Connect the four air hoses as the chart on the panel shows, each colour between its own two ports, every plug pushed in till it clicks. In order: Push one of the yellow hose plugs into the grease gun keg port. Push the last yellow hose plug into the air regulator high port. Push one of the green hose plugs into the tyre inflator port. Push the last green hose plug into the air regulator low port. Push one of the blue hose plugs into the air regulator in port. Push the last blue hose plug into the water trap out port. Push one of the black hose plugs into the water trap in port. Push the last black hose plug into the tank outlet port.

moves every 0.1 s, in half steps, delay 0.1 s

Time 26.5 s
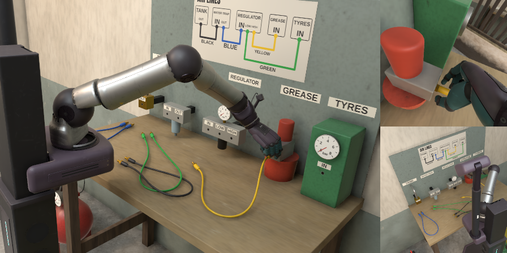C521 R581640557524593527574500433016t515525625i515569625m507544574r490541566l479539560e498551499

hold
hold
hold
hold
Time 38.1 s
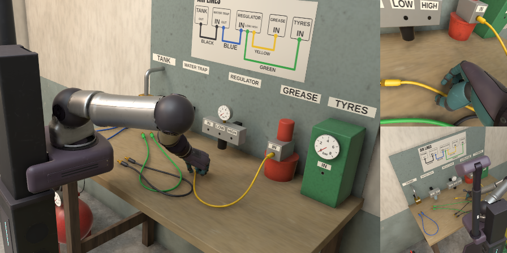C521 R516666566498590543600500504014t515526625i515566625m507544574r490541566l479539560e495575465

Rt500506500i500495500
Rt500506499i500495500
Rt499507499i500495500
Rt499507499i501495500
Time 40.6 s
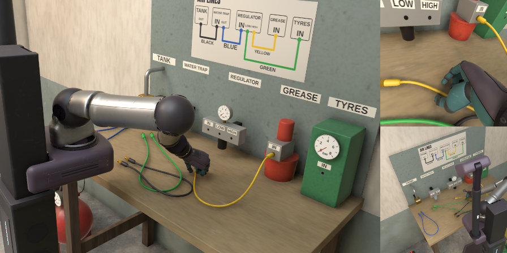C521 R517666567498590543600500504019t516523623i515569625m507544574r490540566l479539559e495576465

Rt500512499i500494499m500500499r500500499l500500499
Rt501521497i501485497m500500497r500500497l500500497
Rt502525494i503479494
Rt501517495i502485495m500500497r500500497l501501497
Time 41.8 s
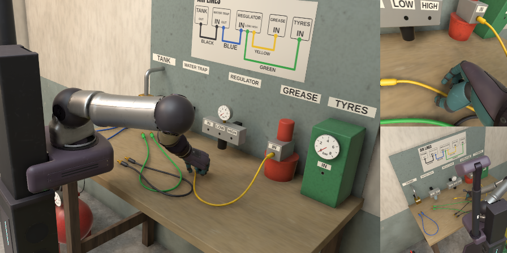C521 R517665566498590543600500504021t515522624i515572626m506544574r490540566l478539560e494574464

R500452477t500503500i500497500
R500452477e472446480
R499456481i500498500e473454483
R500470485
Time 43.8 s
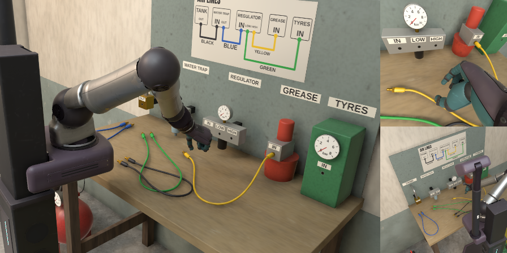C521 R515641570492591542598500518016t515525624i515569626m507544574r490540566l478539560e485547468

R479532608500462500500
R482564588500466500500
R484580570500472498500
R486578554500478498500
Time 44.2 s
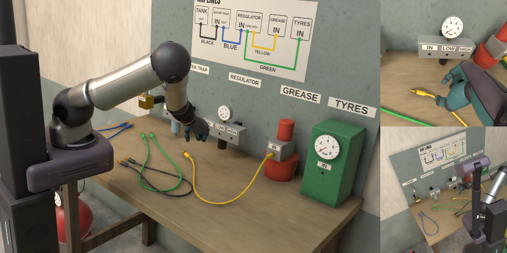C521 R511645589482591538591501541016t515525624i515569626m507544574r490540566l478539560e495551483

R490566541500484498500e542576529
R494544525e526552519
R495522513500496500500e514530510
hold
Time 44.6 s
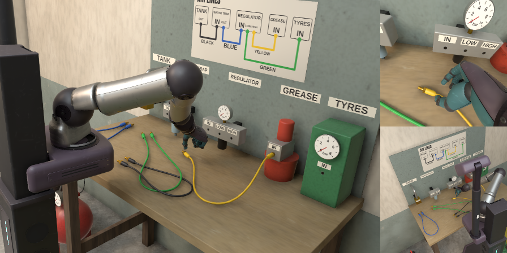C521 R510654595480591537587500549016t515525624i515569626m507544574r490540566l478539560e500560487

hold
R498500500
hold
hold
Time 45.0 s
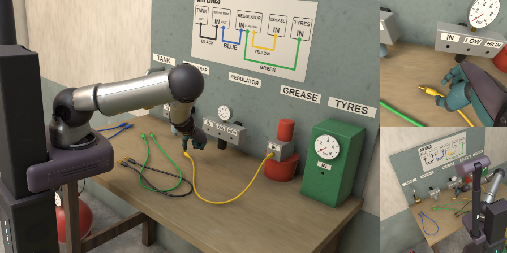C521 R510655596479591537587500549016t515525624i515569626m507544574r490540566l478539560e501561487

hold
hold
hold
hold
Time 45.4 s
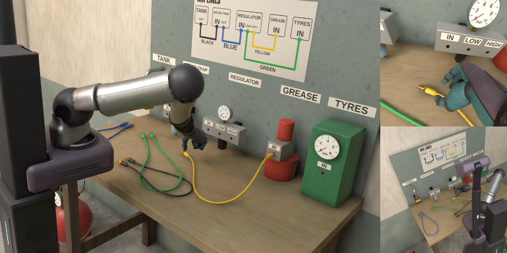C521 R510655596479591537587500549016t515525624i515569626m507544574r490540566l478539560e501561487

hold
hold
hold
hold
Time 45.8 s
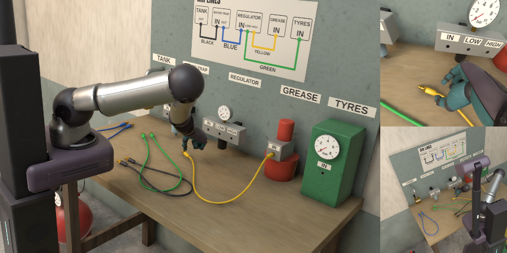C521 R510655596479591537587500549016t515525624i515569626m507544574r490540566l478539560e501561487

hold
hold
R496508509
R491518520
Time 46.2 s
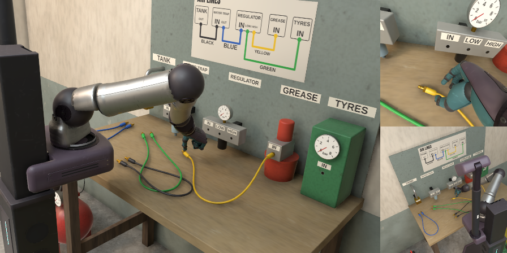C521 R510655596479591537587500549016t515525624i515569626m507544574r490540566l478539560e501561487

R489526526
R487530528
R488532524
R489530520
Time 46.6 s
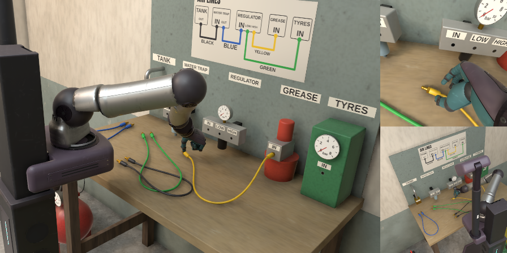C521 R508659599479591537587500549016t515525624i515569626m507544574r490540566l478539560e503566490

R490528516
R493526513
R494522509
R494516507
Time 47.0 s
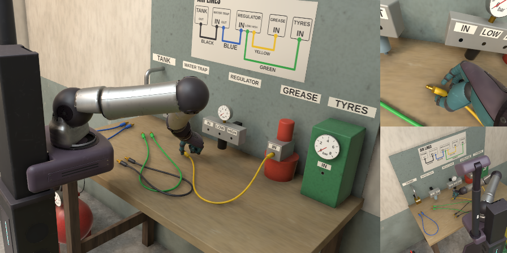C521 R507664602479591537587500549016t515525624i515569626m507544574r490540566l478539560e505573493

R495510503
Re502516499
hold
hold
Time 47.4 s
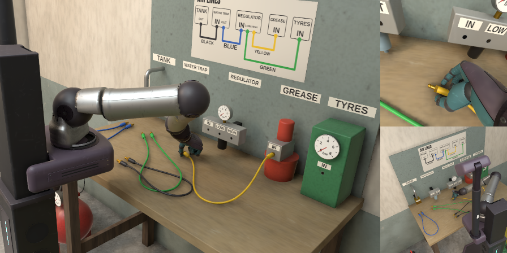C521 R507666603479591537587500549016t515525624i515569626m507544574r490540566l478539560e506575493

hold
hold
Rt500505500i501494500
hold
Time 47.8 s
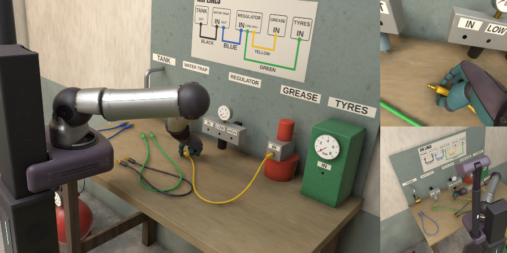C521 R507666603479591537587500549016t515525624i515569626m507544574r490540566l478539560e506575493

Rt500505500i501493500
Rt499505500i500493500
Rt499505500i500494500
Rt499506500i500493500
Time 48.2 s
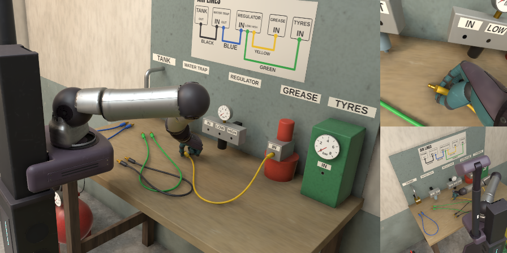C521 R506666603479591537587500549008t516530625i516561626m507544574r490540566l478539560e506575493

Rt499506499
Rt500510497i502491497m500500499r500500499l501500499
Rt501518494i503483493m500500497r500500497l501500497
Rt502524490i505476488
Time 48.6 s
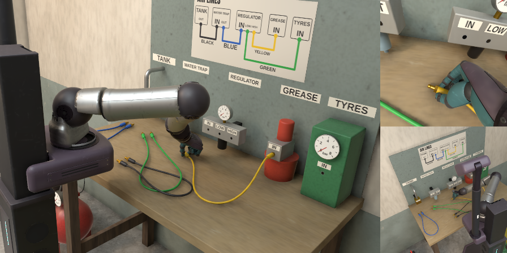C521 R507666603479591537587500549004t516531625i516558626m507544574r490540566l479539559e506575493

Rt502524491i504477489m500500497r500500497l501500497
R498494500t502525491i505477490m500500497r500500497l501500497
R500482500i504477490m500500497r500500497
R501466494502506500500t501521493i503480492m500500497r500500497l500500498
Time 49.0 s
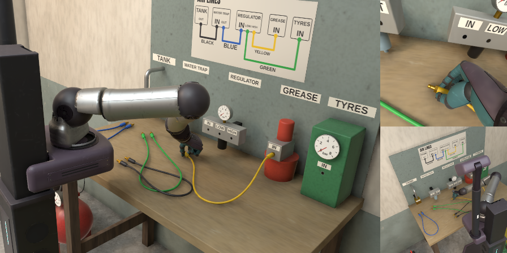C521 R507666603479591536587500549003t516532624i516557626m507544570r490540562l480539555e506575493

R505452487500516498500t501514496i503486495m500500497r500500497l500500498
R515442475499528498500t501511497i497488496m500500497l500500498
R524436461496542499500t506511497i492488495m500500497r500501497l500501498
R533438453496552499500t508512497i498488495m500500497e484456482
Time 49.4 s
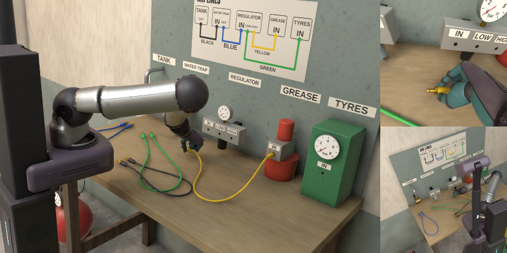C521 R508659601483591538591500540003t512533624i518558626m507544566r490540559l479539553e504570492

R534448449496562499500m500500497l500501499e489470493
R534458449496570499500t503515495i502486495m500501498r499501499l500501499e495478505
R534464449496574499500t501518494i503484494e498482522
R539468446494576500500t500520493i503482493r499502499l500501499e499480527
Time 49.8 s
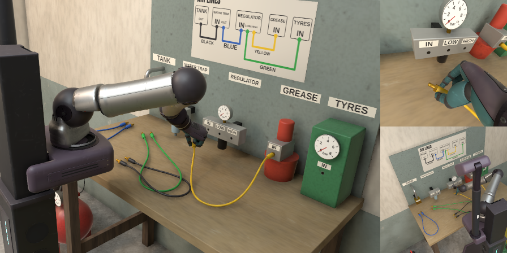C521 R515650592499592540600500502004t518532625i516557626m507545563r490541556l478541551e502563491

R541468442494576500500t501521493i504479492e499480529
R546466440494578500500t501523491i504477490e499482529
R547466438494578500500t502524491i504476489e499486527
R548468442493574502500
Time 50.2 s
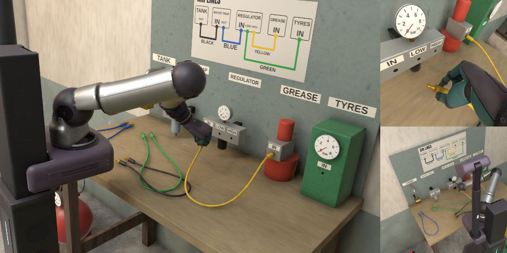C521 R522645584513593536594500466003t516533624i519557626m507545563r490543556l478542551e502561494

R547472452495566503500
R549476469496552501500
R552484489498534501500t504521493i503479492
R554492506t503514496i501486495
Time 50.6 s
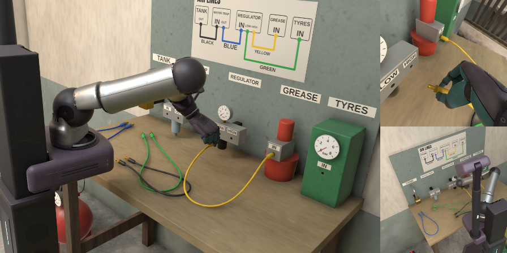C521 R530641577522594527577500436004t516533625i517557626m507545563r490543556l478542551e502559497

R548498521t503512497i502488496
R535500523
R520500518
Rt501513496
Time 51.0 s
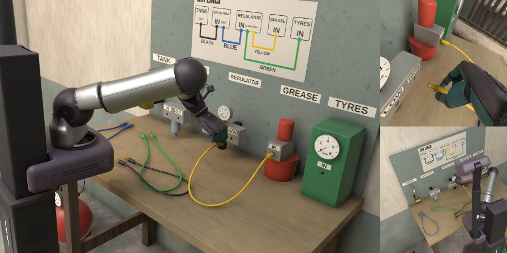C521 R538641579523594526574500433005t517532625i516557626m507545563r490543556l478542551e503560501

hold
hold
hold
hold
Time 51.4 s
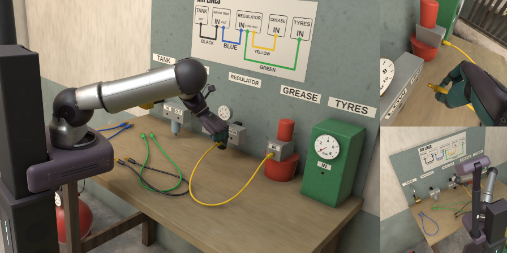C521 R539641580523594526574500433004t517532625i516558626m507545563r490543556l478542551e503560502

hold
hold
hold
hold
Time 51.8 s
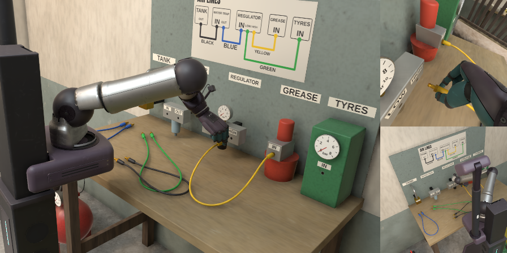C521 R539641580523594526574500433004t517532625i516558626m507545563r490543556l478542551e503560502

hold
hold
hold
hold
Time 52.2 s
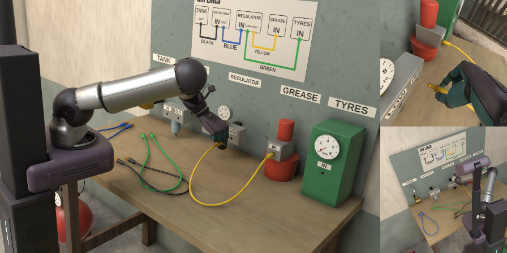C521 R539641580523594526574500433004t517532625i516558626m507545563r490543556l478542551e503560502

hold
hold
R500498500t500512496
R507498506
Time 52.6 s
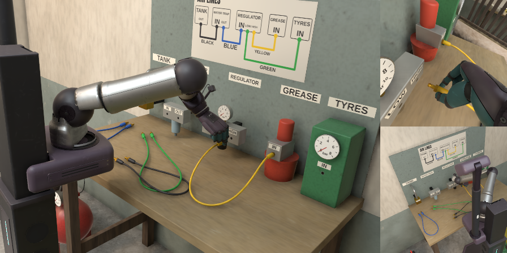C521 R539641580523594526574500433004t517532625i516558626m507545563r490543556l478542551e503560502

R513496514498498501500e504510509
R518496517498496501500
R518496519
R516498518
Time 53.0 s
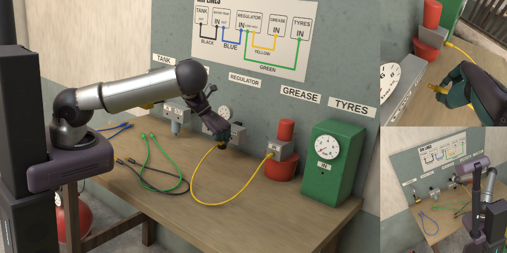C521 R541641582523594525575500433005t516532625i516557626m507545563r490543556l478542551e503561503

R514498516500498500500
R513498514
R512498511
R511498513
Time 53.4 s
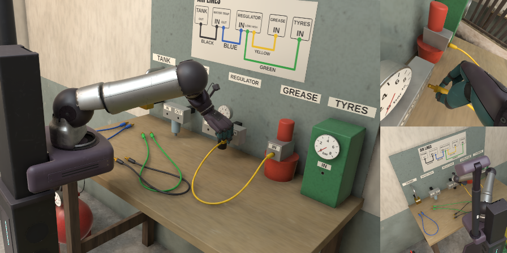C521 R543641585522594525575500434005t516532625i516557626m507545563r490543556l478542551e504562505

R509498513
hold
hold
Rt502513496i502486495
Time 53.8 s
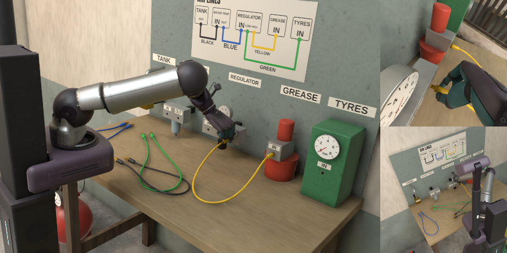C521 R545641586522594525575500434004t516532624i516558626m507545563r490543556l478542551e504563507

Rt502515496i502484494
Rt502518495i503482493
Rt503520494i504480492
R501498502t503525490i505475488
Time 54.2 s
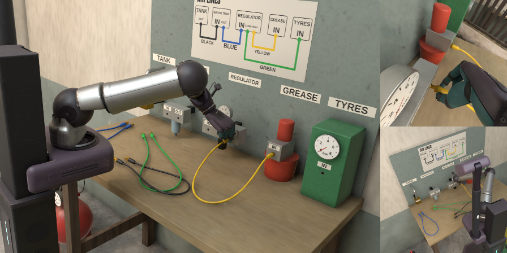C521 R545641586522594525575500434004t516532625i516557626m507545563r490543556l478542551e504563507

R503498505t504530487i505468484
R505498514t504531486i504467482
R507500514i506468483
R508500517
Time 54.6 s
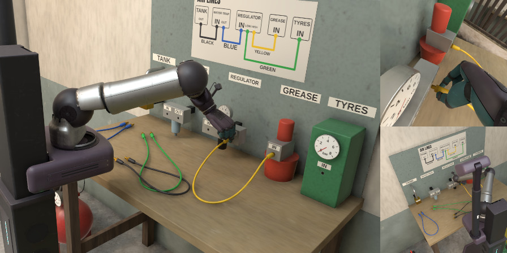C521 R545641587522594525575500434003t515533624i516557626m507545563r490543556l478542551e504563508

R506500516
R506498518
R508500518
R507500520
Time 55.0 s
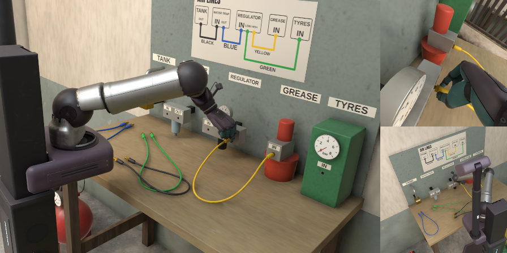C521 R546641589522594524575500434003t514534624i516558626m507545563r490543556l478542551e504564510

R507500520
R507500520t505530486
R506500518
R506500518
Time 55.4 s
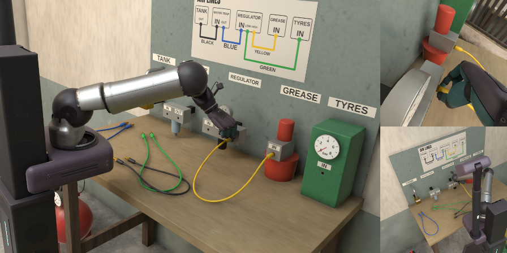C521 R547641590522595524575499434002t514535624i516559626m507545563r490543556l478542551e504564511

R506500518
hold
hold
R504500509
R501500504
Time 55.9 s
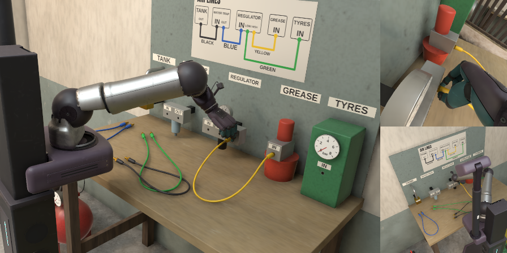C521 R547641590522595524575499433002t512535623i515559626m507545563r490543556l478542551e504564512

R498500500
R497500495
R497500495
R497498495
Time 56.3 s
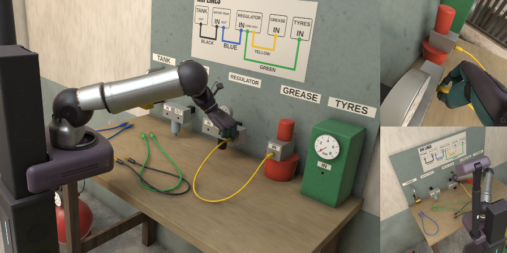C521 R547641590522594525575500434002t514535624i516559626m507545563r490543556l478542551e504564511

Rt504529487
hold
Rt503526489i506470486
Rt502522491i505474488
Rt502521492i505476490
Rt501514496i503483494m500500499r500501499
Rt500511497i502487496
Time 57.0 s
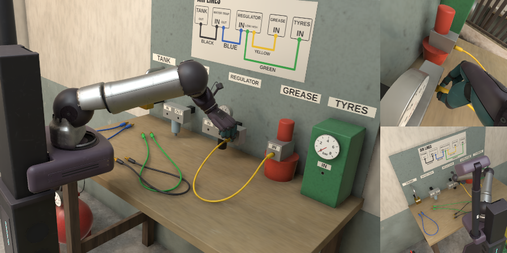C521 R547640589522594525575500434004t514533624i516559626m507545562r490543555l478542550e504563510

Rt500504499i501496499m499500500r500500499
Rt500500499i500501500m500500501r500499500
Rt500498500i500503500
R499500498t500496499i499505499
Rt500490500i499511499m500499505r500500503l501498502
Rt500492500i499508499m500500504r500499503l500498505
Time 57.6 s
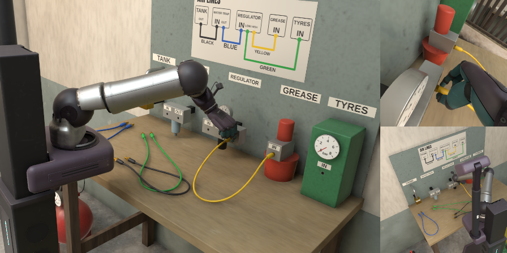C521 R547641589522594525575500434008t514531624i516562626m507545563r490542556l478542550e504563510

Rt501497501i500504500m500500505r500498507l500499504
Rr500500504l500499506
Ri500499500m500498505r500500503
Rt500501500r500500502l501499504
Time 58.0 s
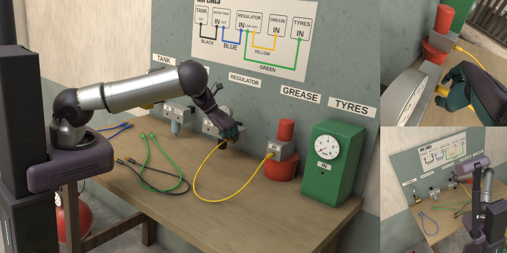C521 R547641589522594525575500434018t515524625i515569626m507545569r490541562l478540556e504563510

Rm499499504r500500502l501500502
Rr500500502
Rr500500502
Rm500501501
R497494497
R490478489r500499501e499494489
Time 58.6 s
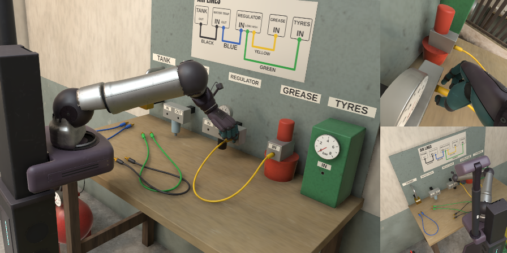C521 R547641589522594525575500434016t515525625i515569625m506543574r490541565l479539560e504563510

R482458483
R464446487500498500500
R446446501500492500500
R424464530500484498500
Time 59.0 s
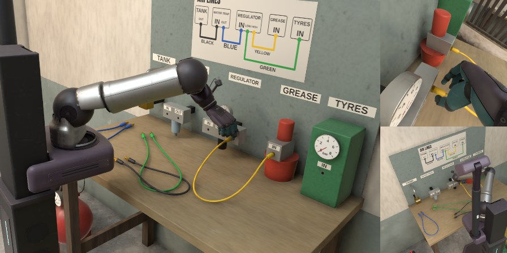C521 R545636587522594525575500434016t515525625i515569625m506544574r490540566l479539560e503561507

R402484560502474499500e495486530
R384498582502466499500e498498547
R375506592502460499500e500504556
R370508599504454499500e499506562
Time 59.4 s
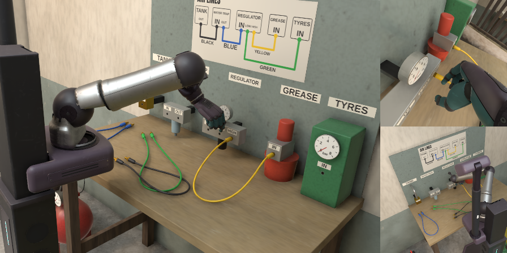C521 R531632595520594528583500444016t515525625i515569625m506544574r490540566l479539560e502557510

R369510601504450499500e498508565
R367510600506448500500e495510567
R369510601506446500500e495514569
R369510601506444500500e492516570
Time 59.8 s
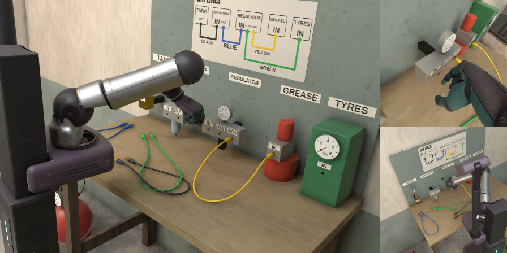C521 R510633611512593534594500467016t515525625i515569625m506544574r490540566l479539560e501558520

R369510601506444500500e490518574
R374518596506446500500e490526574
R382530590506450500500e490532572
R400546576504456501500e492540566
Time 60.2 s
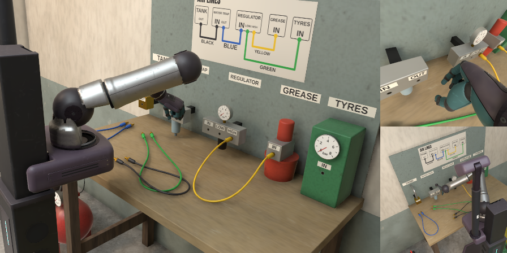C521 R487636629500592539600500500016t515525625i515569625m506544574r490540566l479539560e500562535

R416558563504462501500
R431570551504468501500
R444576542504472501500
R457572530504478501500
